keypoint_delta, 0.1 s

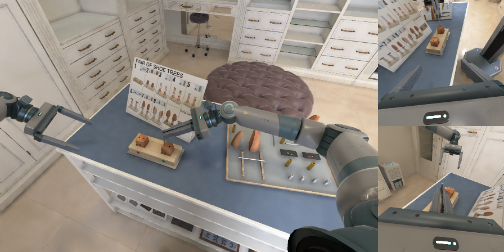R -90 532 467, -94 33 -12, -12 0 99, 5. L -425 545 475, 79 62 2, 2 0 -100, 128. Base. Head -19 46. Camera 678, 0 72 69, 100 0 0

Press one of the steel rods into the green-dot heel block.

R501500499499501505500501496 L500499500500501499500501499 B500500500
